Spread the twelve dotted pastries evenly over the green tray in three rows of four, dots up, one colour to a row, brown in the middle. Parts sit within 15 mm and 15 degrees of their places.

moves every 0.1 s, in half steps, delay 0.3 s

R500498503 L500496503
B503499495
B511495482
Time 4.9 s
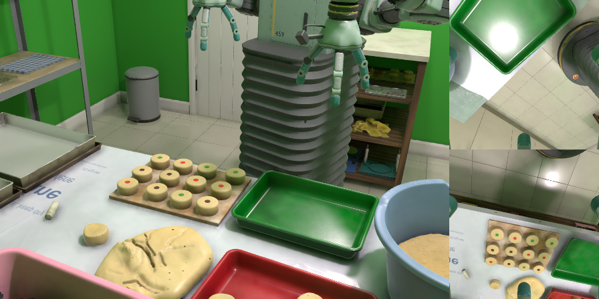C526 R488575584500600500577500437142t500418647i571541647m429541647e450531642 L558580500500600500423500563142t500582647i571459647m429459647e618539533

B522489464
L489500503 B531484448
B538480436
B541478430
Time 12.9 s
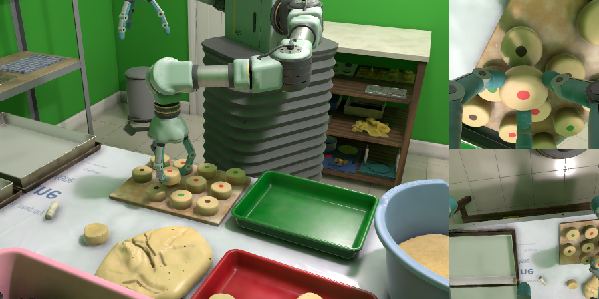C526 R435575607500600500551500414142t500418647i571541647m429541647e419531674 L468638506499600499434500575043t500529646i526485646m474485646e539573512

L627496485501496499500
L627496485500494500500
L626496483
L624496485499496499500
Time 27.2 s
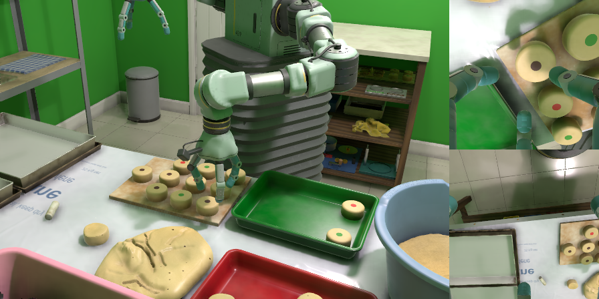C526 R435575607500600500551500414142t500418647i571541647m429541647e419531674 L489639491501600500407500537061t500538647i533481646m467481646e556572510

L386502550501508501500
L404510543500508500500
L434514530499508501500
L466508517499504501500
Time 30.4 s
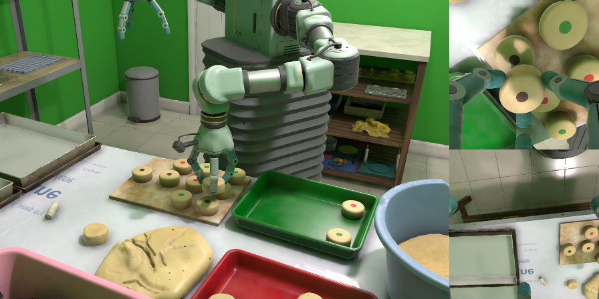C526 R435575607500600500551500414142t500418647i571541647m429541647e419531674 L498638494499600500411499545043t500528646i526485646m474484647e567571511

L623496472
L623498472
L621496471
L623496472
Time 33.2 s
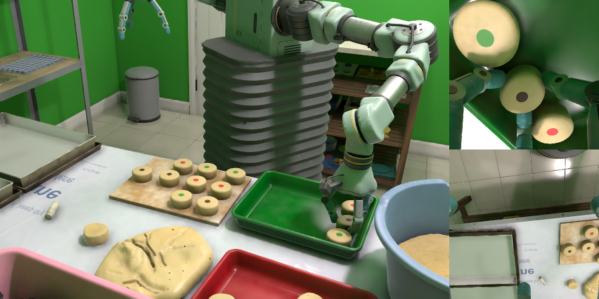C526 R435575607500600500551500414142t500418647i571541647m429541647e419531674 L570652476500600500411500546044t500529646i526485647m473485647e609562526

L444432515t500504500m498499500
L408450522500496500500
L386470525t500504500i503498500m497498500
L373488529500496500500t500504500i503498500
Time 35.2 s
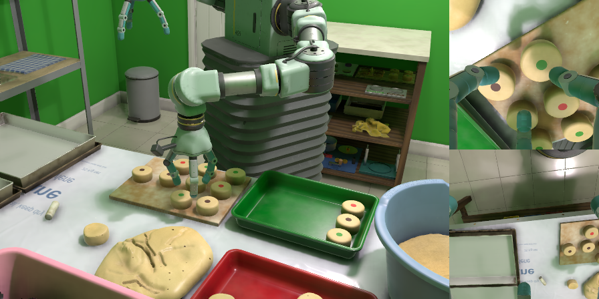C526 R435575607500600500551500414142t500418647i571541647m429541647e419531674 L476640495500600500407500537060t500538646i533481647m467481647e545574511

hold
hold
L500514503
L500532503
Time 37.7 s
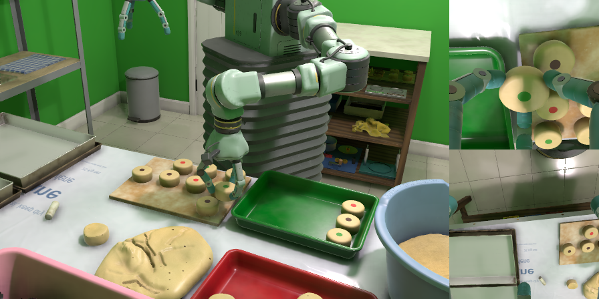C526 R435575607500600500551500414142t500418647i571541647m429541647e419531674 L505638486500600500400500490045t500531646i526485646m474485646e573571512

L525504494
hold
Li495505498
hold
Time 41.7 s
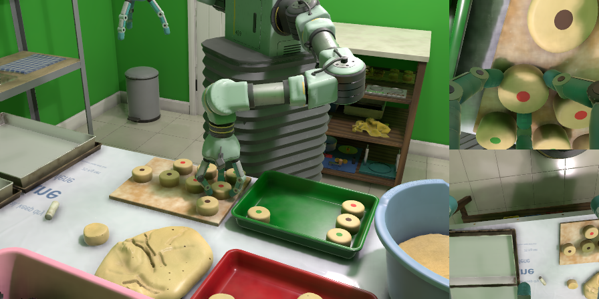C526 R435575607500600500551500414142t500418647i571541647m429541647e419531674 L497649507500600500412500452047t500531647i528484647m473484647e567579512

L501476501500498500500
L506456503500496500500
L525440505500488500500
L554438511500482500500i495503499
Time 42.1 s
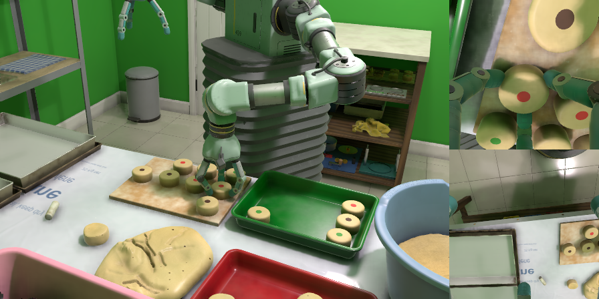C526 R435575607500600500551500414142t500418647i571541647m429541647e419531674 L497650507500600500412500452046t500531646i527485646m473485646e567579512

L588452513500476500500
L612472515500474500500
L626490515500472500500t500496499
L626496517500472500500m505503499
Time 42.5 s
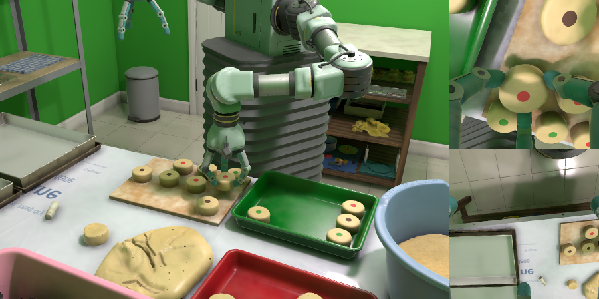C526 R435575607500600500551500414142t500418647i571541647m429541647e419531674 L503640508500600500416500445045t500531646i527485646m474485646e576574512

L610504516500472500500
L589512515501474499500
L555512509501482499500
Lt500496499
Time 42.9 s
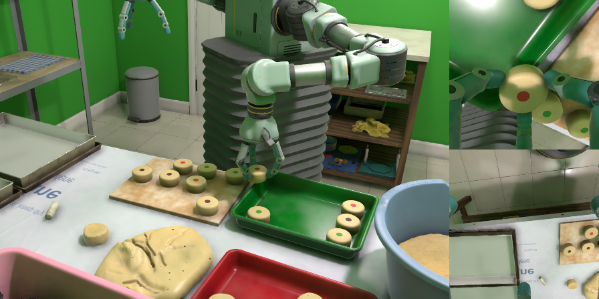C526 R435575607500600500551500414142t500418647i571541647m429541647e419531674 L524639510499600500427499432045t500531646i527485646m474485646e596566519

Lm505504498
hold
hold
L500520503m504503498
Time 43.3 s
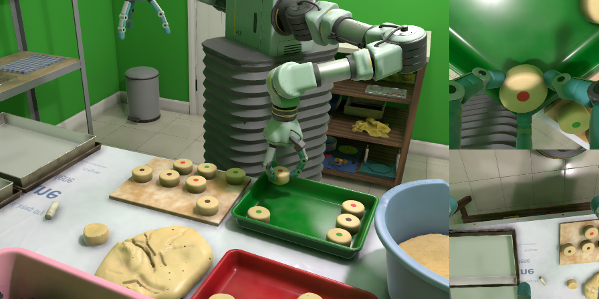C526 R435575607500600500551500414142t500418647i571541647m429541647e419531674 L534641511500600500434500425044t500531646i526485646m474485646e601564521

L500544503
L500558503
L499550501
L501534501
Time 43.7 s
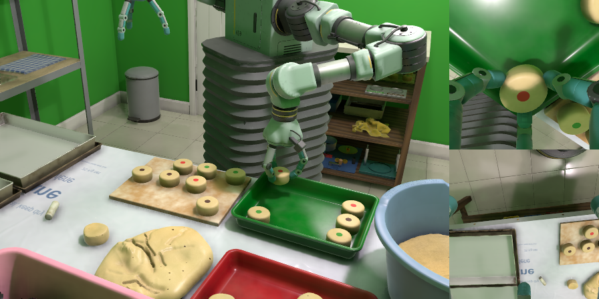C526 R435575607500600500551500414142t500418647i571541647m429541647e419531674 L534641511500600500434500425044t500531646i526485646m474486646e601564521

L501518501
hold
L500500503t500497499i497502499m503503499
L500498503t500499500i499501500m501501500
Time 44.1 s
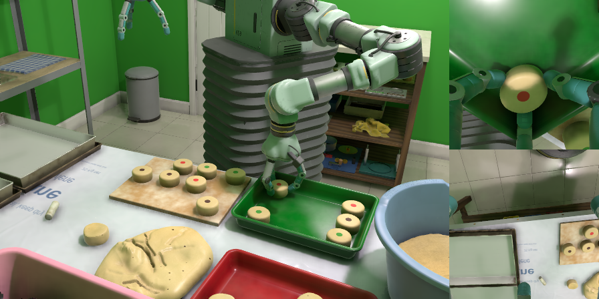C526 R435575607500600500551500414142t500418647i571541647m429541647e419531674 L534652511500600500434500425044t500531646i526485646m474486646e599567520

L500492503t500501500i501500500m499500500
L500472503t500503500i502499500m498499500
L497450506500502500500i502499500
L476432513500512500500t500501500m499499500
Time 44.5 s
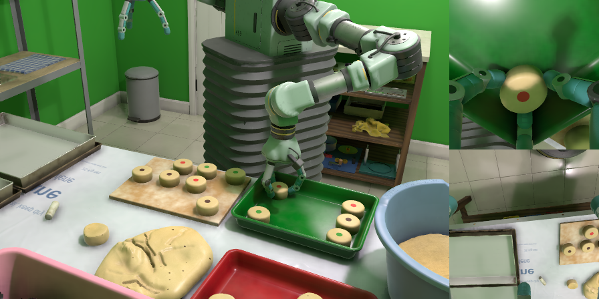C526 R435575607500600500551500414142t500418647i571541647m429541647e419531674 L534652511500600500434500425045t500531646i527485646m473486646e599567520

L449432526500524500500t500501500i502499500m499499500
L414450539500532500500i501499500m498498500
L391472550500534500500t500505501i504497501m495497501e401540461
L379488555500534500500m496497501e378544461
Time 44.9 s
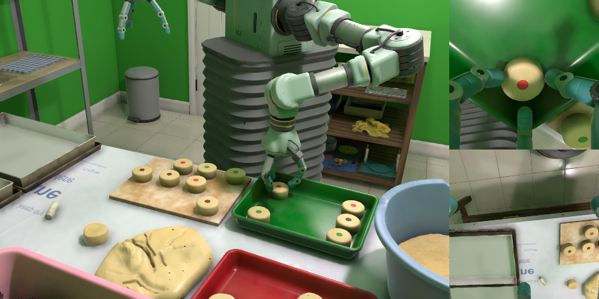C526 R435575607500600500551500414142t500418647i571541647m429541647e419531674 L531644512500600500431500427049t500533646i529484646m472485646e598566519

L376494555500534500500e367540467
L377496559500532500500i502499500e365534474
L382500557500532500500m499499500
L396506549499534501500
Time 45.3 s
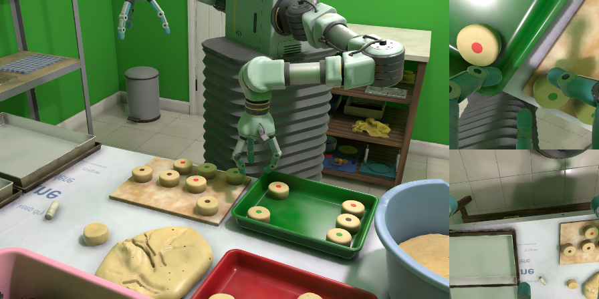C526 R435575607500600500551500414142t500418647i571541647m429541647e419531674 L512639520500600500418500443058t500538647i532482647m468482647e579573513

L417514539499532501500
L451512524499522501500
hold
hold
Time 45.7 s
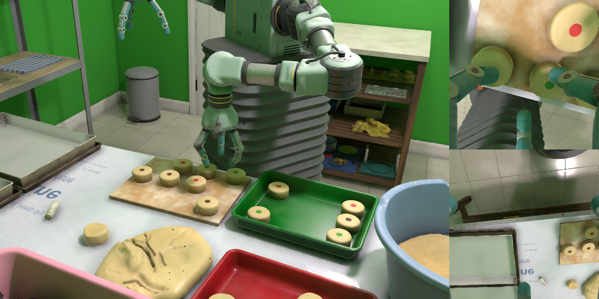C526 R435575607500600500551500414142t500418647i571541647m429541647e419531674 L492640529500600500408500461060t500538647i533481647m467481647e558578511

hold
hold
hold
hold
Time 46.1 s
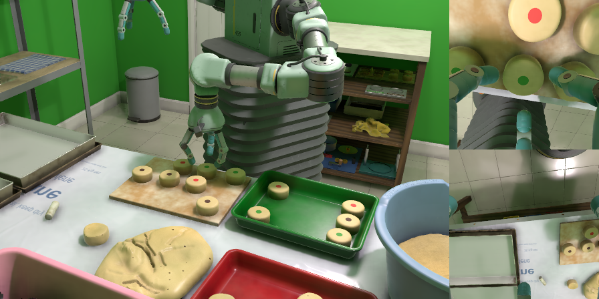C526 R435575607500600500551500414142t500418647i571541647m429541647e419531674 L487641531500600500405500468061t500538647i533481647m467481647e555578511

L500516503
L501534501
L503544503
L501536501t500495500i496502500m504502500
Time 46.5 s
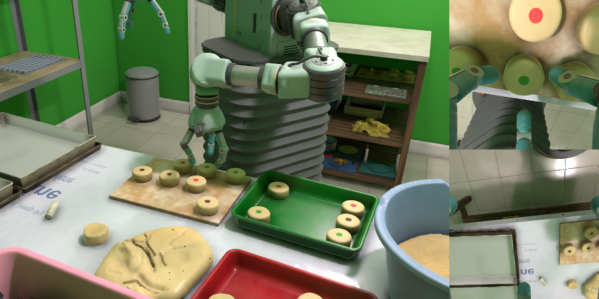C526 R435575607500600500551500414142t500418647i571541647m429541647e419531674 L487641531500600500405500468061t500538647i533481647m467481647e555578511

L500522503t500488500i489506500m510506500
L500510503t500494500i495503500m505503500
Lt500495498i494503498m506504498
Lt500494498i491505497m509505497
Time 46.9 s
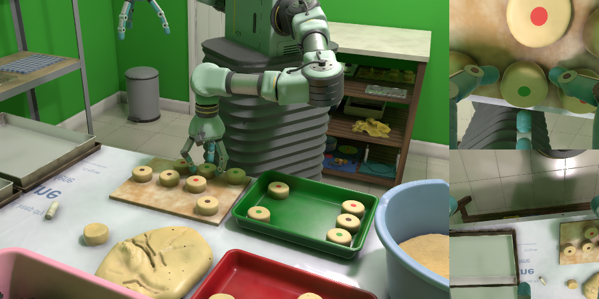C526 R435575607500600500551500414142t500418647i571541647m429541647e419531674 L487648531500600500405500468059t500537647i533481647m467481647e555582512

Lt500494498i491505497m508505497
L501494501
L501478501
L504456499
L517440483500504500500i493504497
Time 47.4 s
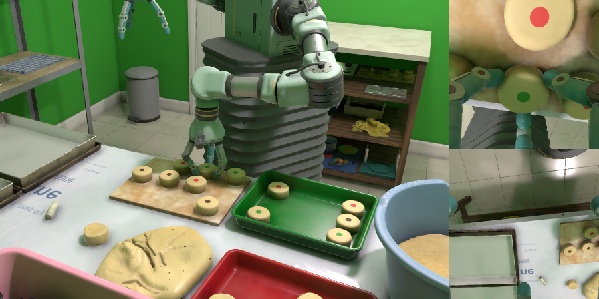C526 R435575607500600500551500414142t500418647i571541647m429541647e419531674 L487650531500600500405500468046t500530646i527485646m473484646e555582512

L535438462500506500500
L556454435500508500500
L571472413500508500500
L581488403500508500500
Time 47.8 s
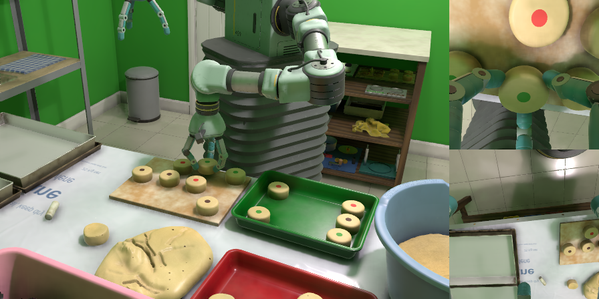C526 R435575607500600500551500414142t500418647i571541647m429541647e419531674 L489643529500600500405500469045t500530646i526485646m473485646e558578511

L583494399500508500500
L583496399499508499500i494505498m506503498
L581496400499508499500
L583496402499508499500
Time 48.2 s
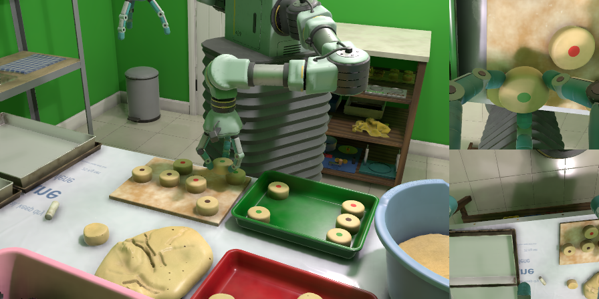C526 R435575607500600500551500414142t500418647i571541647m429541647e419531674 L501638514500600500404500474044t500530646i526485646m474485646e574572512

L584496400500508500500
L584496400500508500500
L583498402499508501500
L571506416497508500500
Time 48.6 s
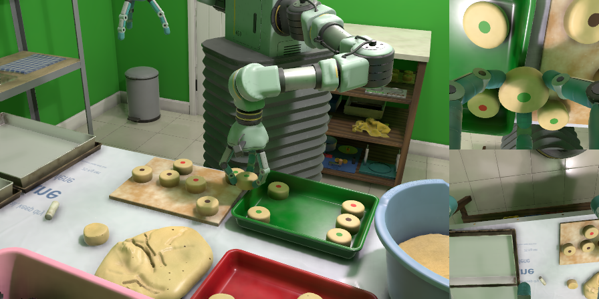C526 R435575607500600500551500414142t500418647i571541647m429541647e419531674 L514638498500600500402500478044t500530646i526485646m474485646e582570514

L557512433497506500500
L534510460499504499500
Lt500494498i495505498m504503499
hold
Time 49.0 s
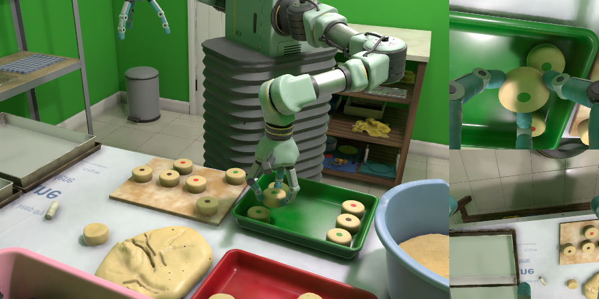C526 R435575607500600500551500414142t500418647i571541647m429541647e419531674 L530639478500600500401500483044t500530646i526485646m475485646e589568516

hold
L501520504
L500544503
L501558504
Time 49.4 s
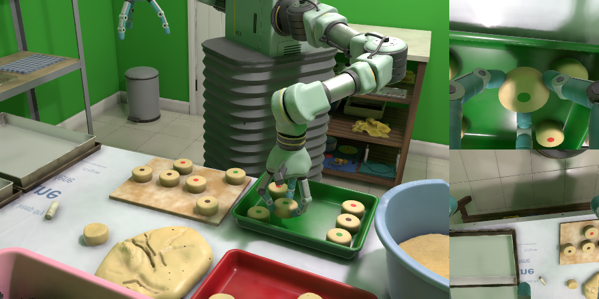C526 R435575607500600500551500414142t500418647i571541647m429541647e419531674 L533641474500600500401500484044t500530646i526485646m475486646e589569516

L500550503
L500534503
L500518503
hold
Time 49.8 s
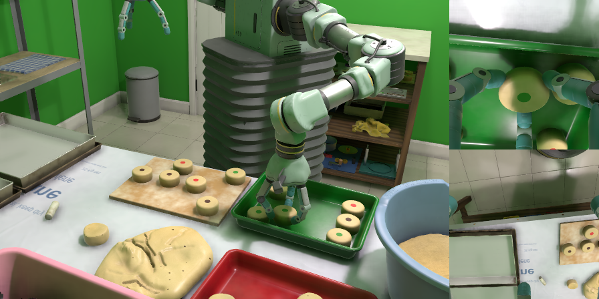C526 R435575607500600500551500414142t500418647i571541647m429541647e419531674 L533648474500600500401500484044t500530646i527485646m474486646e588571515

Lt500496499i496504499m503502499
Lt500499500i499502500m501501500
L501492501t500501500i501500500m499500500
L501472501t500503500i501499500m498499500
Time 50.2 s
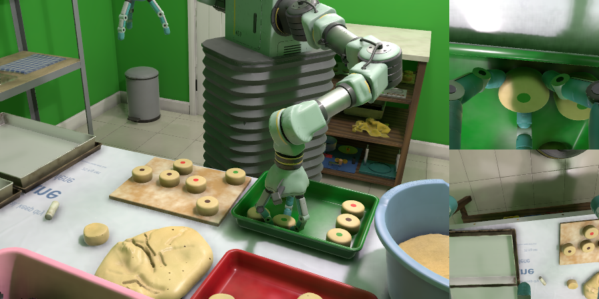C526 R435575607500600500551500414142t500418647i571541647m429541647e419531674 L533652475500600500401500484044t500530646i527485646m474486646e587572515

L497448506t500503500i502499500m498499500
L478432517
L451432533i501499500m498499500
L423450547t500501500i501499500m498498500
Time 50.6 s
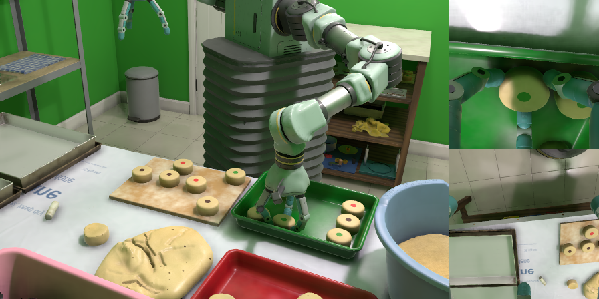C526 R435575607500600500551500414142t500418647i571541647m429541647e419531674 L533650474500600500401500484048t500532646i528485646m473485646e588571515

L404470557t500504500i504497500m495497500
L396488563t500505500e429506481
L394494564e426510484
L394496564
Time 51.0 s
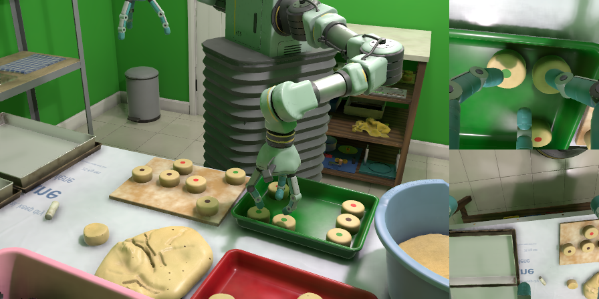C526 R435575607500600500551500414142t500418647i571541647m429541647e419531674 L526640479500600500401500484051t500534646i529484646m471484646e586570515

L396496566
L396496566
L396496566
L394496564
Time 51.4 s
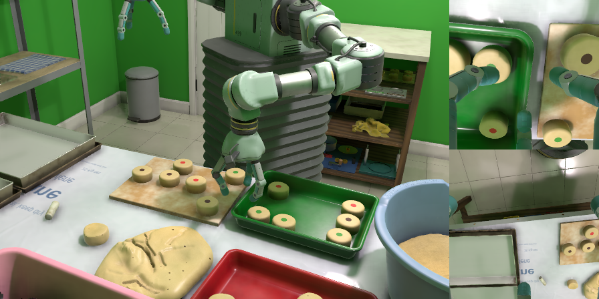C526 R435575607500600500551500414142t500418647i571541647m429541647e419531674 L507639490500600500401500484060t500538646i533481646m467481646e574571512

L394498564
L394498564
L397498564
L396496566
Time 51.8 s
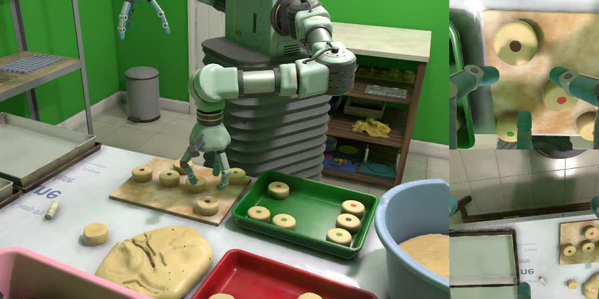C526 R435575607500600500551500414142t500418647i571541647m429541647e419531674 L488639501500600500401500484061t500539646i533481646m467481646e558574511

L396496566
L394496564
L399498563
L409506556
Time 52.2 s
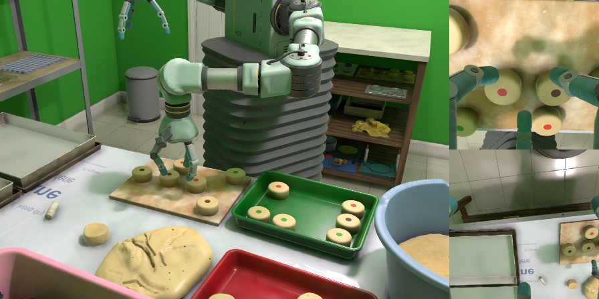C526 R435575607500600500551500414142t500418647i571541647m429541647e419531674 L467639514501600500401501484061t500539646i533481646m467481646e535576514

L425514547
L456512530499502501500
L482506516
L499498504
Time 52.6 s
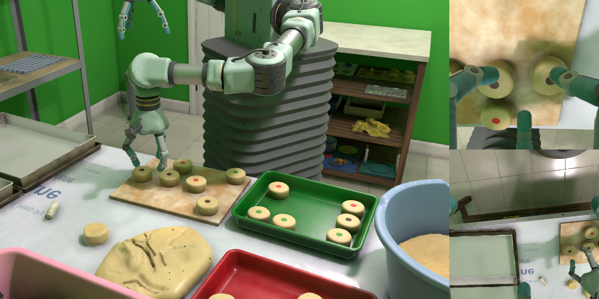C526 R435575607500600500551500414142t500418647i571541647m429541647e419531674 L450639523501600500401501484061t500539646i533481646m467481646e521577519

hold
hold
hold
hold
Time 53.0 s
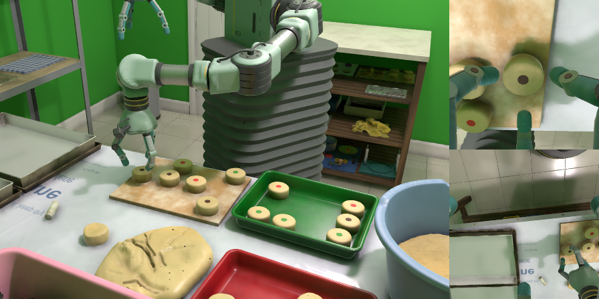C526 R435575607500600500551500414142t500418647i571541647m429541647e419531674 L445642527500600500401500485061t500539646i533481646m467481646e515578522

L501498501
L503498500
hold
hold
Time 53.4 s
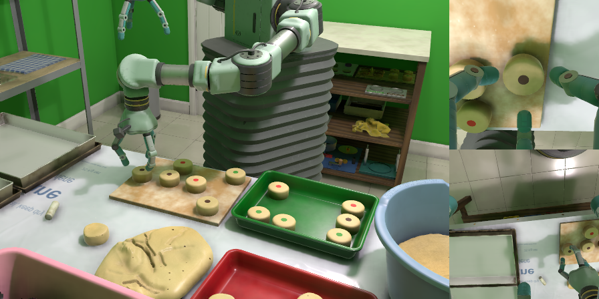C526 R435575607500600500551500414142t500418647i571541647m429541647e419531674 L445642527500600500401500485061t500539646i533481646m467481646e515578522

hold
L503514503
L503532503
L503542503
L500538503t500497500i497502500m503501500
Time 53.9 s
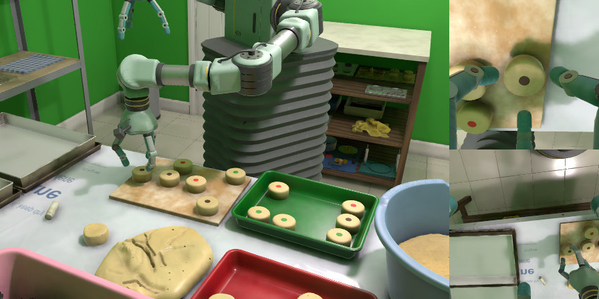C526 R435575607500600500551500414142t500418647i571541647m429541647e419531674 L445642526500600500401500485061t500539646i533481646m467481646e515579522

L499522501t500489500i490506500m510505500
L500512503t500489500
Lt500499500i497501500m502501500
Lt500497499i494503498m505504498
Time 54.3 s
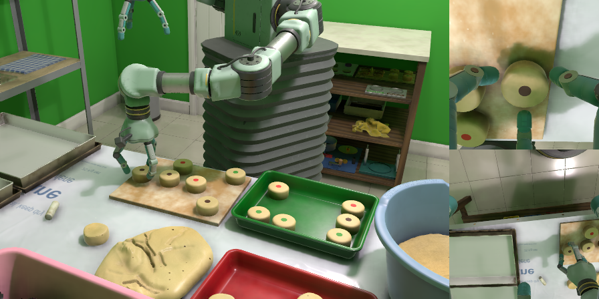C526 R435575607500600500551500414142t500418647i571541647m429541647e419531674 L445648526500600500401500485059t500538646i533481646m467481646e515582522

Lt500495498i492504497m507505497
L503494503
L503476503i493504498
L506456500501498501500
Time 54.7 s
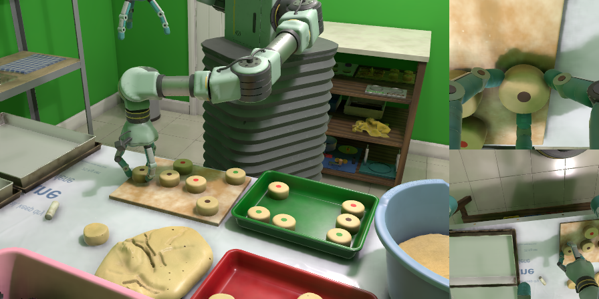C526 R435575607500600500551500414142t500418647i571541647m429541647e419531674 L445650526500600500401500485046t500531646i527485646m473485646e515583523

L524438493501494501500i494504498m507503498
L552438484500488500500
L586452472500484500500
L611474464500482500500
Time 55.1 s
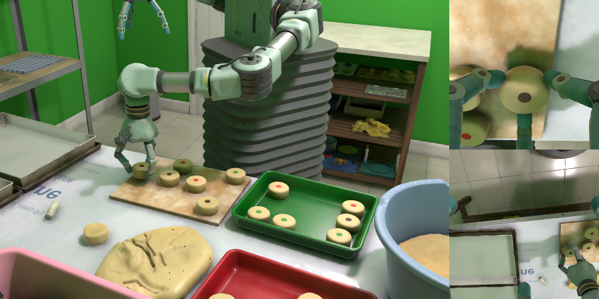C526 R435575607500600500551500414142t500418647i571541647m429541647e419531674 L446644526500600500401500484045t500531646i526485646m473485646e517580521

L626488455501482499500
L628494455501482499500
L627496457501482499500
L627498459500482500500
